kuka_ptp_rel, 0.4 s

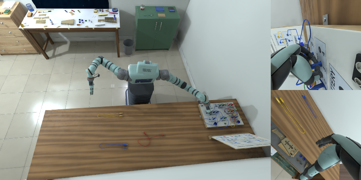R joints -62 56 99 122 132 -89 15, 244 -551 191, -1 -15 -99, 100 -1 -1, 81, tips 13 -10 103, 18 89 104, 3 90 105. L joints 21 58 35 79 56 -66 -34, 529 724 38, 17 72 -67, -98 21 -2, 1, tips 13 -29 90, 15 -48 93, 6 -38 52. Torso joints 118. Base. Camera 967 -232 1389, -50 9 -86, 9 99 5

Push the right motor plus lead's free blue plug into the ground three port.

R: PTP_REL {A1 0.01, A2 0.09, A3 -0.09, A4 -0.03, A5 -0.09, A6 0.04, A7 0.02}
L: PTP_REL {A1 0.11, A2 0.09, A3 -0.08, A4 0.15, A5 0.00, A6 -0.30, A7 0.28}
L: GRIP(7.3)
L: SET_thumb({thumb_x 0.7, thumb_y 5.0, thumb_z 0.1})
L: SET_index({index_x -0.2, index_y -5.1, index_z 0.3})
